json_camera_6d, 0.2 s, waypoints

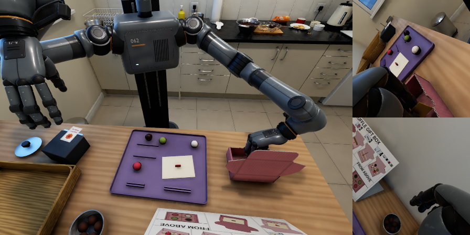R -276 -36 369, 1 69 73, 27 70 -66, 96, tips 17 -13 122, 29 106 123, 6 107 125, -18 107 121. L 299 141 621, -6 82 57, 99 10 -4, 0, tips 17 -39 123, 24 -53 125, 6 -53 124, -13 -41 58. Camera 1481, -1 -69 -73
{"right": {"position": [-0.276, -0.036, 0.369], "rotation": [0.962, -0.201, 0.183, 0.271, 0.698, -0.663], "gripper": 0.096, "thumb": [0.017, -0.013, 0.122], "index": [0.029, 0.106, 0.123], "middle": [0.006, 0.107, 0.125], "ring": [-0.018, 0.107, 0.121]}, "left": {"position": [0.299, 0.141, 0.621], "rotation": [0.089, -0.560, 0.824, 0.994, 0.097, -0.042], "gripper": 0.000, "thumb": [0.017, -0.039, 0.123], "index": [0.024, -0.053, 0.125], "middle": [0.006, -0.053, 0.124], "ring": [-0.013, -0.041, 0.058]}}

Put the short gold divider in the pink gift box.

{"right": {"position": [-0.277, -0.036, 0.369], "rotation": [0.962, -0.201, 0.182, 0.271, 0.698, -0.663], "gripper": 0.096, "thumb": [0.017, -0.013, 0.122], "index": [0.029, 0.106, 0.124], "middle": [0.006, 0.107, 0.125], "ring": [-0.018, 0.107, 0.121]}, "left": {"position": [0.299, 0.140, 0.621], "rotation": [0.088, -0.559, 0.824, 0.995, 0.094, -0.043], "gripper": 0.000, "thumb": [0.018, -0.046, 0.122], "index": [0.024, -0.049, 0.123], "middle": [0.006, -0.050, 0.123], "ring": [-0.013, -0.041, 0.058]}}
